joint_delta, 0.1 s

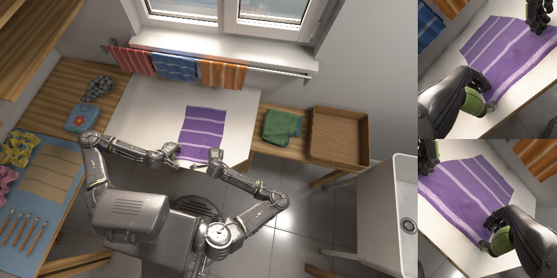R joints 55 43 -69 132 34 -86 64, 405 -99 815, 0 1 -100, 97 26 1, 30, tips 15 24 124, 21 70 125, 4 69 125, -13 70 122, -28 71 109. L joints 86 44 -104 136 39 -80 92, 382 104 818, -1 0 -100, -99 15 1, 30, tips 15 -25 124, 21 -69 125, 4 -70 126, -12 -70 122, -27 -71 109. Torso joints 329. Base. Camera 95 -231 1887, 36 16 -92, 25 -97 -7

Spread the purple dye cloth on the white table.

R497500498497496503500499t501500501i500499500m501500500r501500499l500500500 L496500498496494503499499t500500500i500500500m500500500r500501500 B500500500
